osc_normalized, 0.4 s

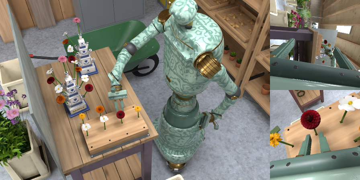R 529 107 989, 17 72 -68, 96 -26 -4, 22. L 80 264 783, 97 15 17, -15 -13 98, 110. Base. Camera 812 1092 2330, -24 -62 -75, -92 39 -3

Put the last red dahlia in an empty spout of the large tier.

[0.020, 0.084, -0.093, -0.013, 0.001, 0.001, 0.59, 0.000, 0.000, 0.000, 0.000, 0.000, 0.000, -1.00, 0.000, 0.000, 0.000]
